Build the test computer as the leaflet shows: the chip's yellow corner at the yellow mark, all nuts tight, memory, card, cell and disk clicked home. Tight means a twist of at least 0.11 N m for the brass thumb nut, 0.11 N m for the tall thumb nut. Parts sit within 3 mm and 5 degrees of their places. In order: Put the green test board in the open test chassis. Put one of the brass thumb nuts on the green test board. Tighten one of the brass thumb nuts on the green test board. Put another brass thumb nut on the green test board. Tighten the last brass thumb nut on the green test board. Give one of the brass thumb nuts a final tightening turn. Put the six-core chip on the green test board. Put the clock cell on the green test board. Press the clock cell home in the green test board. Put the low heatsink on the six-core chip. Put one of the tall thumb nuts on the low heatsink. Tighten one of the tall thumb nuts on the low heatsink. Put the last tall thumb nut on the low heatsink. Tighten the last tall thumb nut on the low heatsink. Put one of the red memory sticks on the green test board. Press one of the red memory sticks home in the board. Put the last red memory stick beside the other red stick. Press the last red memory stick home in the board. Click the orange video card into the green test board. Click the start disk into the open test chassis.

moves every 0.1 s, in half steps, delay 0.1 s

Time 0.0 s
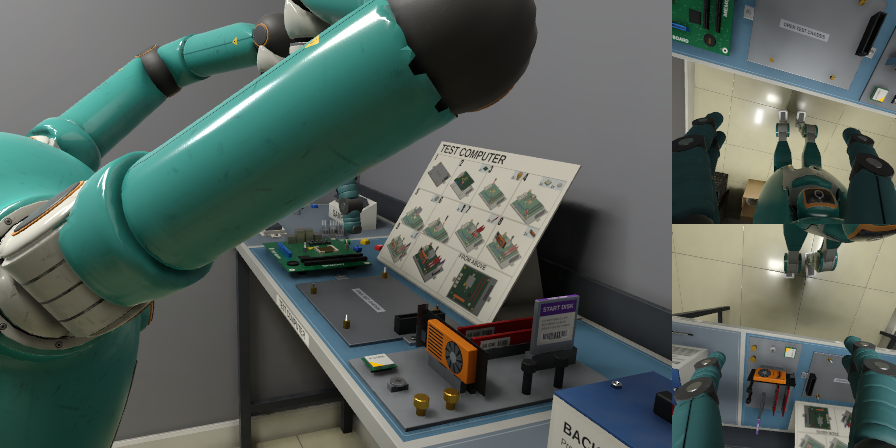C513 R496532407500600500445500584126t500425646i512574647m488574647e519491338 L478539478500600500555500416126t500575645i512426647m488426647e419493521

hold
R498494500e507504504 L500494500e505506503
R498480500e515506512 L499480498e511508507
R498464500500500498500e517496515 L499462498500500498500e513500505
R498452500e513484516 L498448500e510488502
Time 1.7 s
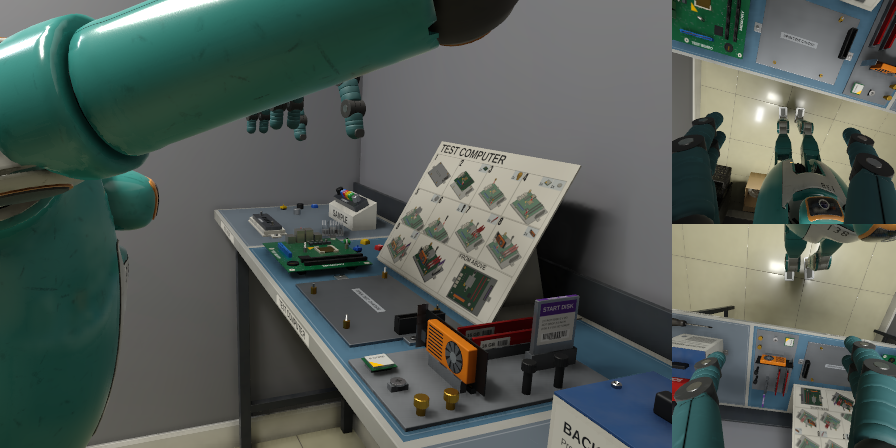C513 R496508407499600499445500584126t500425646i512574647m488574647e520480344 L478515478499600500555500416126t500575645i512426647m488426647e420482516

L498490500500500498500
hold
R500498500
R501500502502502500500
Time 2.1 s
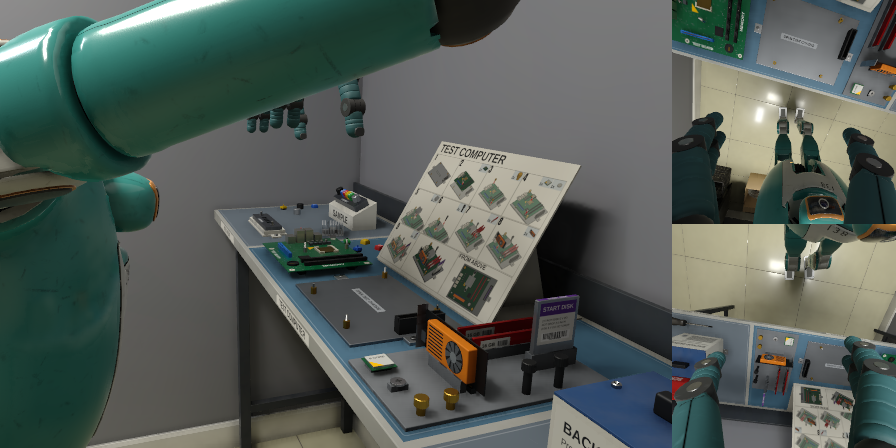C513 R496507407500600500445500584126t500425646i512574647m488574647e520480344 L478514478500600500555500416126t500575645i512426647m488426647e421482516

R502502507504504501500
R503502511508504500500
R504504516510506501500
R507506520514508501500
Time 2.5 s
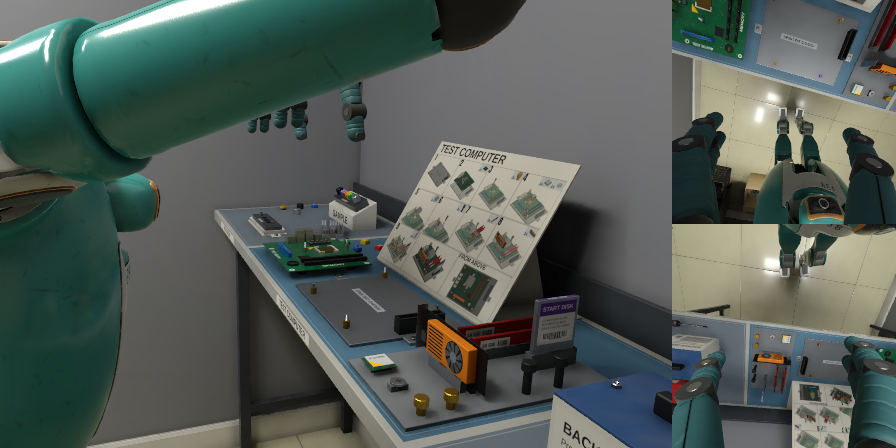C513 R496508409499600504448496585126t500425646i512574647m488574647e520481343 L478514478500600500555500416126t500575645i512426647m488426647e421482516

R510508527518510501500e500504485
R513508530521512499500e498502483
R514506533523512500500e500508484
R518504535525514500500e499506481
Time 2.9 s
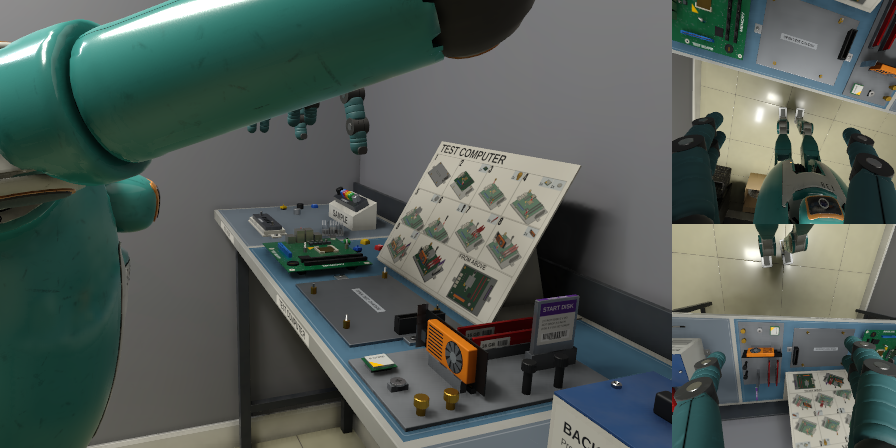C513 R499510416500598518455484588126t500425646i512574647m488574647e520482341 L478514478500600500555500416126t500575645i512426647m488426647e421482516

R523504539529514499500e498508475
R527502542531514500500e500514475
R528498544533514500500e500512477
R532492545536514497500e497510472
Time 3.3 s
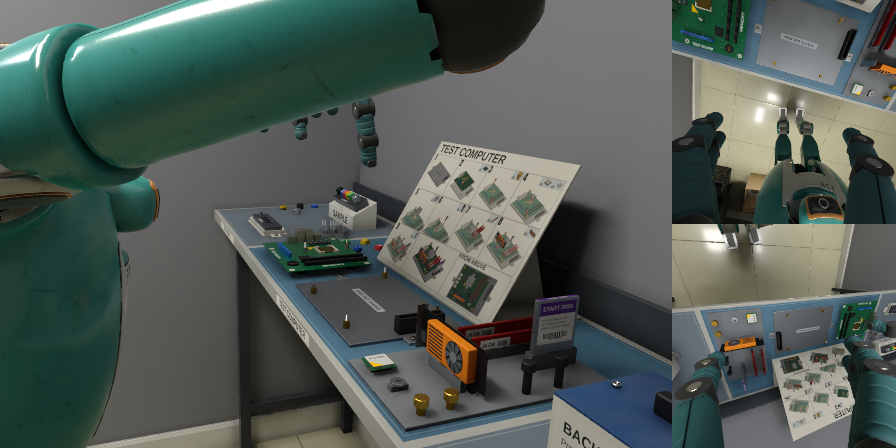C513 R504510426503592539465464586126t500425646i512574647m488574647e520485336 L478514478500600500555500416126t500575645i512426647m488426647e421482516

R535488542538514495500e495512470
R537482542540514496500e496514468
R538482538542512496500e494514467
R536474536543510494500e493512463
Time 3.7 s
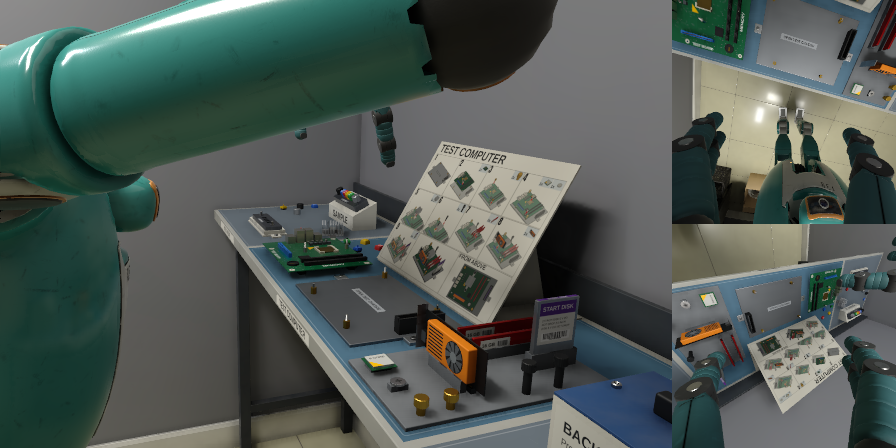C513 R512507436510577563472441576126t500425646i512574647m488574647e519487331 L478514478500600500555500416126t500575645i512426647m488426647e421482516

R535466532543506492500e490508465
R531462526546504491500e490512465
R526458519546500491500e487510462
R519456513544496488500e487510462
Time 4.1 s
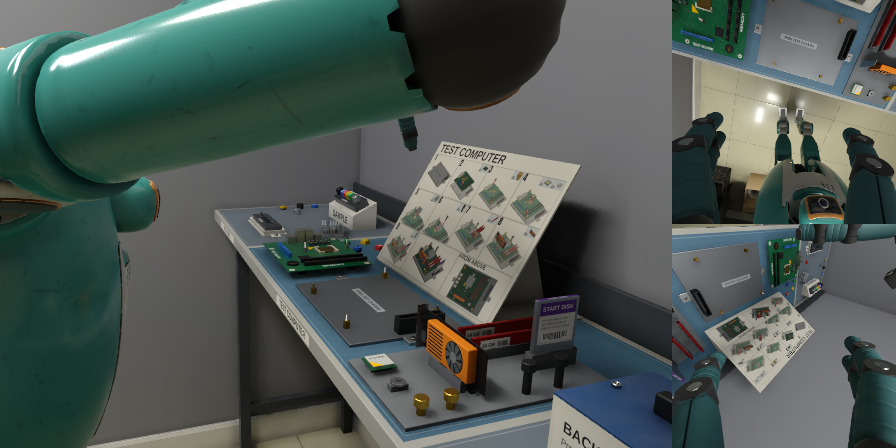C513 R520499443517551585472420553126t500425646i512574647m488574647e517490323 L478514478500600500555500416126t500575645i512426647m488426647e421482516

R511450505545494487500e485508463
R503450495543492484500e481506460
R496444483540488481500e474496454
R491446469537486476500e467490450
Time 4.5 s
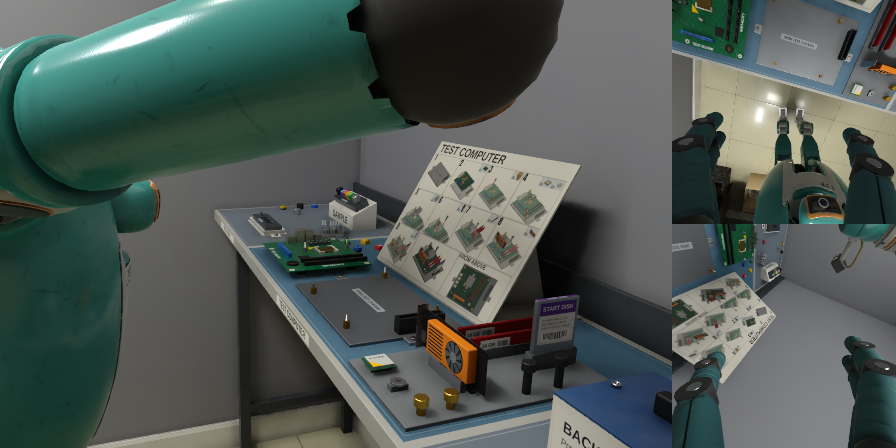C513 R522487443516519597460411524126t500425646i512574647m488574647e514491315 L478513478500600500555500416126t500575645i512426647m488426647e421482516

R484446457534486471500e460486445
R475446444529482466500
R466456440522478460500
R458464444518476453500
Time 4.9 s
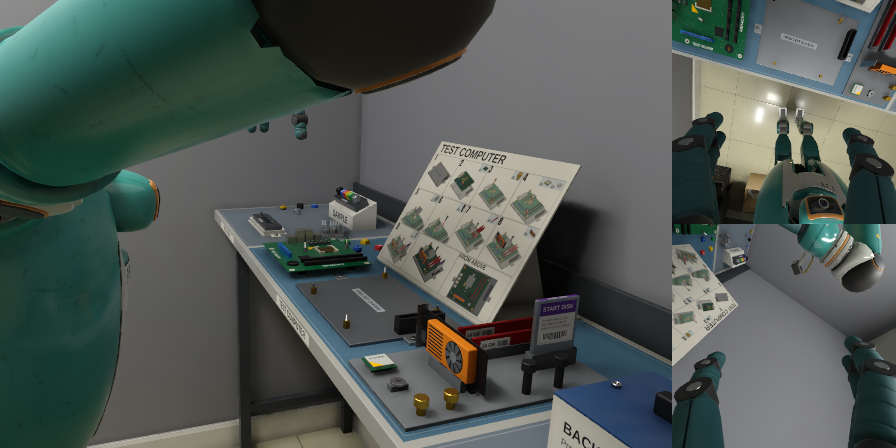C513 R517475433505493600439421497126t500425646i512574647m488574647e505488303 L478514478500600500555500416126t500575645i512426647m488426647e421482516

R457486456510474451500
R464508472502472451500
R473526483496474451500
R479542484489474452500
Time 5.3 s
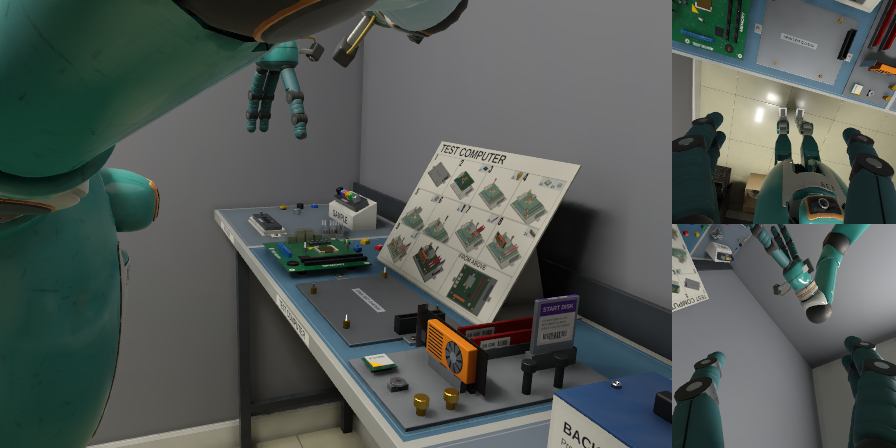C513 R508473424481489598417448479126t500425646i512574647m488574647e497484296 L478514478500600500555500416126t500575645i512426647m488426647e421482516

R486556482485476455500
R493568480480478456500
R500578475475478459500
R507584471470480462500
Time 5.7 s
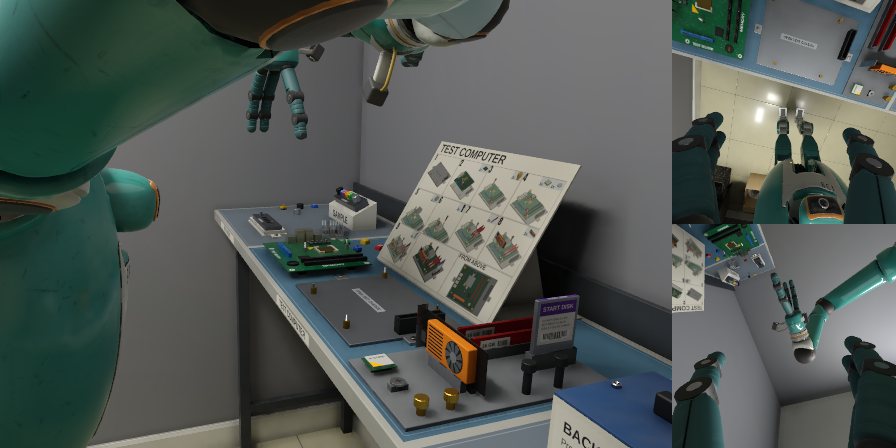C513 R505487420464511593409476467126t500425646i512574647m488574647e498484296 L478514478500600500555500416126t500575645i512426647m488426647e421482516

R517590465466482463500
R527590459464484464500
R535590453461488465500
R540588446458490469500
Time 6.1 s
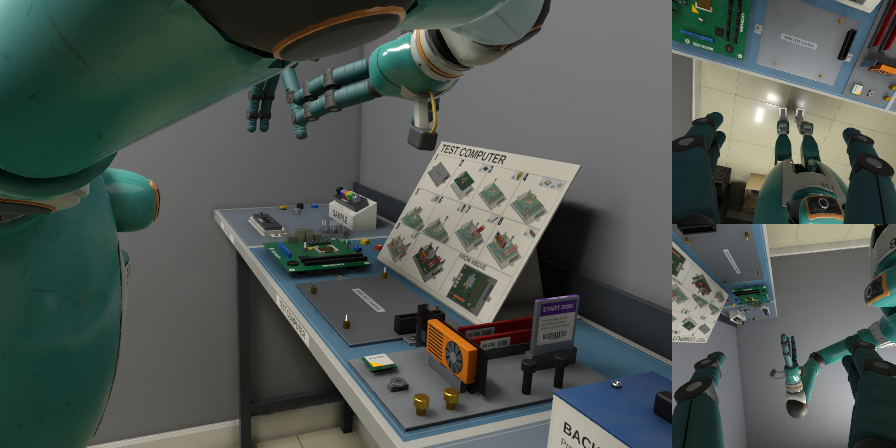C513 R510508411460544581409492459126t500425646i512574647m488574647e499485297 L478514478500600500555500416126t500575645i512426647m488426647e421482516

R546582441460492471500
R549576438459494473500
R552568435459498475500
R553560435460500478500
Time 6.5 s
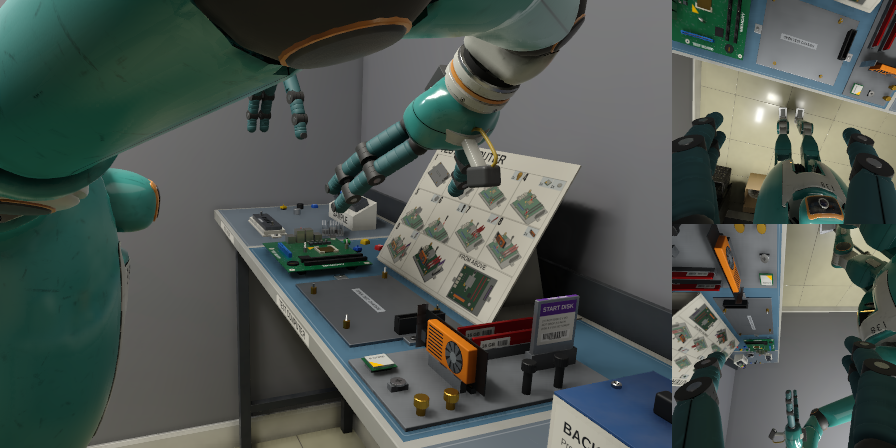C513 R520526398469573560410498455126t500425646i512574647m488574647e500486298 L478514478500600500555500416126t500575645i512426647m488426647e421482516

R552552433460500480500
R550544432461502482500
R548536434465504483500
R545528437467504483500
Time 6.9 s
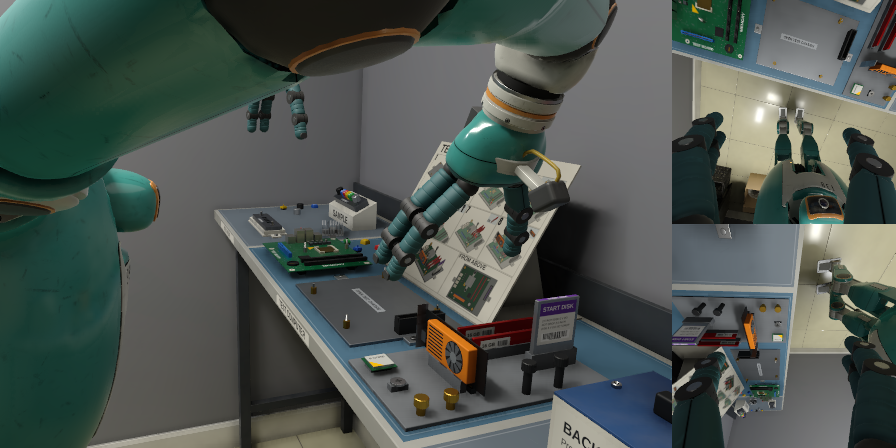C513 R534539380483593534410499457126t500425646i512574647m488574647e501486299 L478514478500600500555500416126t500575645i512426647m488426647e421482516

R542522440468506486500
R538518446472506487500
R533514451476504488500
R527508457478504490500
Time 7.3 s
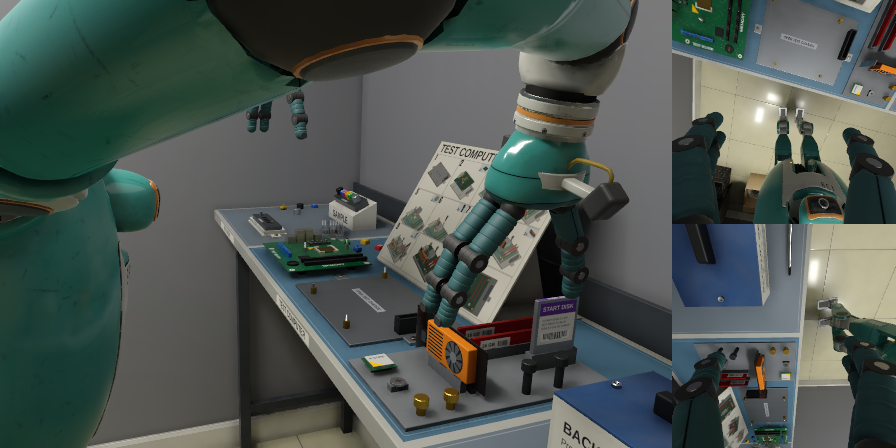C513 R542543369493598516408500461126t500425646i512574647m488574647e501487299 L478514478500600500555500416126t500575645i512426647m488426647e421482516

R522504462481504493500
R518504469485504494500
R514504477489504495500
R510502484493502496500
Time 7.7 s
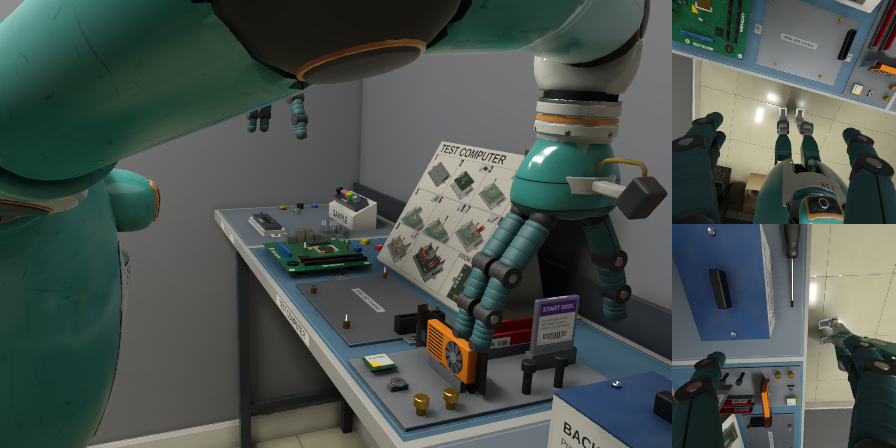C513 R547544361498600503407499464126t500425646i512574647m488574647e502487299 L478514478500600500555500416126t500575645i512426647m488426647e421482516

R506500491495502497500
hold
hold
hold
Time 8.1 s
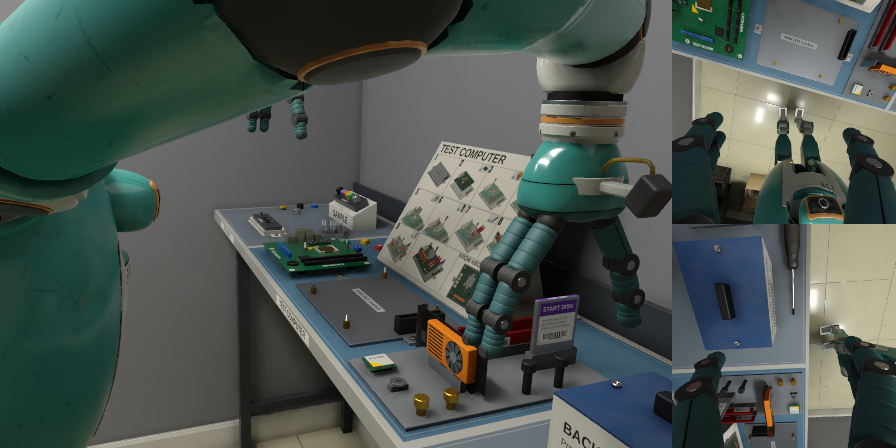C513 R548544359500600500406500465126t500425646i512574647m488574647e502487299 L478514478500600500555500416126t500575645i512426647m488426647e421482516

B501502499
B503506497
B506511495
B508515493
B511519491
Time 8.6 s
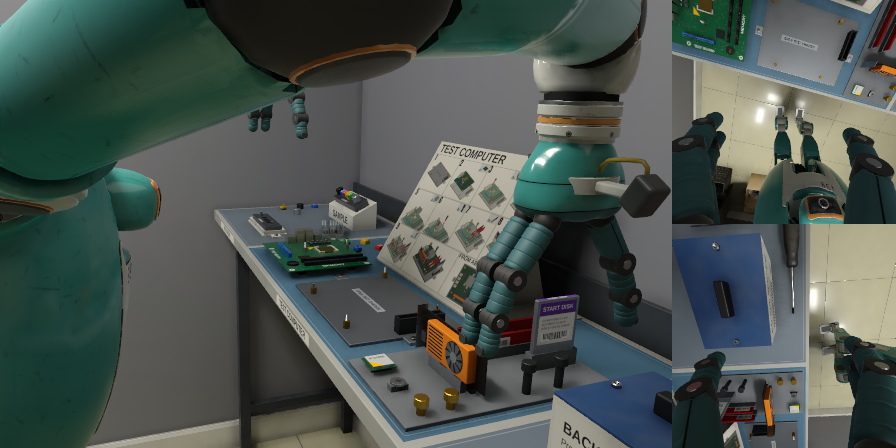C513 R547544360500600500406500466126t500425646i512574647m488574647e501487301 L478513480500600501554500416126t500575645i512426647m488426647e421482519

B513523490
B515526488
B516529487
B517532485
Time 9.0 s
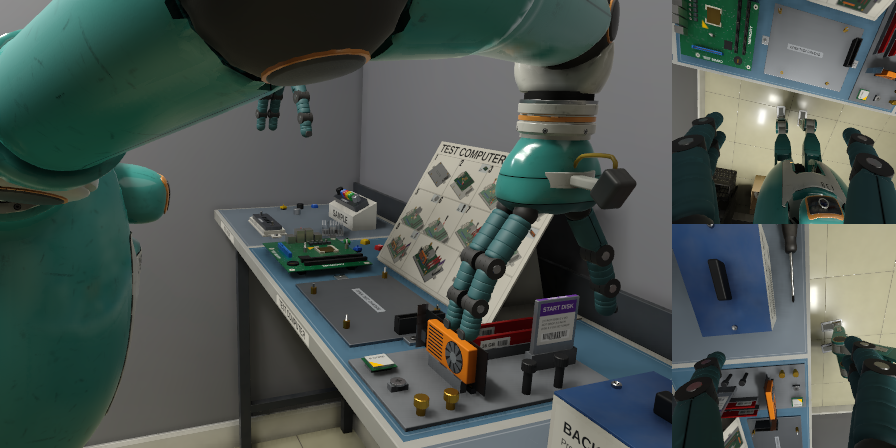C513 R545544367500600500405500468126t500425646i512574647m488574647e497487310 L480514489500600501551500414126t500575645i512426647m488426647e425482529

B519533484
B520535484
B520536483
B521537483
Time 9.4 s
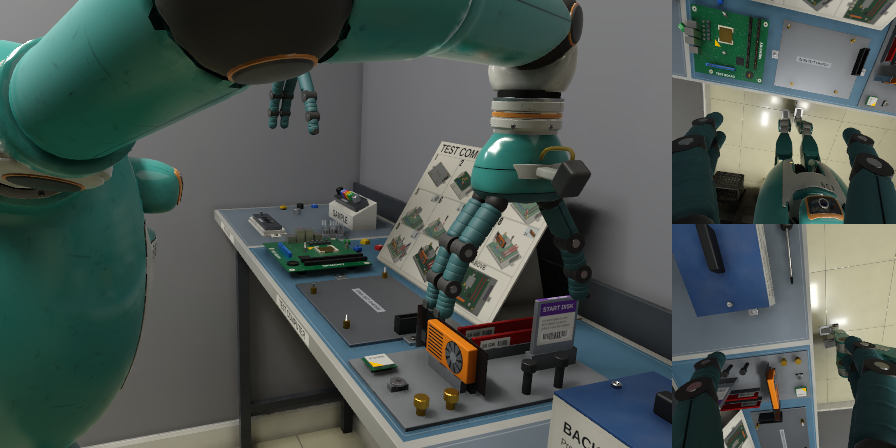C513 R543544377500600500404500473126t500425646i512574647m488574647e492487322 L484513502500600501547500412126t500575645i512426647m488426647e430482545

B521536483
B520536483
B519534484
B518532485
